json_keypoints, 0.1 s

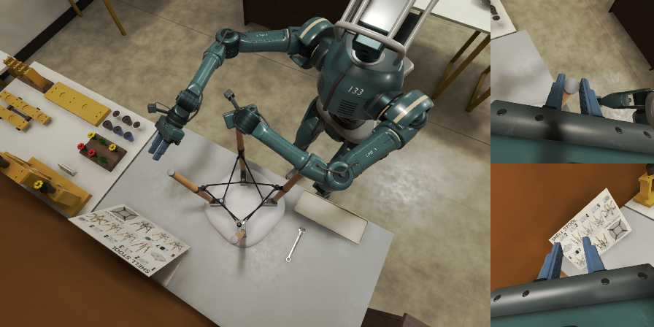R 755 -198 1216, 88 18 -44, 3 -94 -33, 33. L 436 -173 1195, -21 -66 -72, -96 28 2, 24. Base. Camera 702 325 2003, -19 -36 -91, -81 59 -6
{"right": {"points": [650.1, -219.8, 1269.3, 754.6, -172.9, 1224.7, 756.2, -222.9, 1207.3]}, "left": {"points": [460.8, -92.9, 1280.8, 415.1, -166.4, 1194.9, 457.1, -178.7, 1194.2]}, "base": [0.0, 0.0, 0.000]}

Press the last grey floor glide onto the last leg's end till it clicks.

{"right": {"points": [650.3, -219.4, 1269.4, 754.7, -172.5, 1224.7, 756.3, -222.4, 1207.3]}, "left": {"points": [460.8, -92.7, 1274.6, 426.5, -169.7, 1188.6, 445.7, -175.2, 1188.3]}, "base": [0.0, 0.1, 0.000]}
